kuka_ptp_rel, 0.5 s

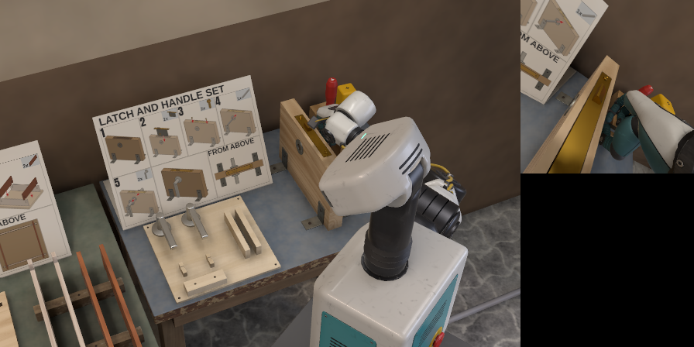R joints 11 50 75 32 -53 27, 466 -630 129, 5 -3 -100, 84 -54 6, 0, tips 18 35 107, 19 54 108, 7 45 63, -10 43 56, -22 41 51. Torso joints 401. Base. Camera -276 672 1498, 42 -57 -71, -81 -59 0

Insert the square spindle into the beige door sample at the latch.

PTP_REL {A1 -1.89, A2 0.53, A3 1.84, A4 -0.80, A5 0.08, A6 1.73}
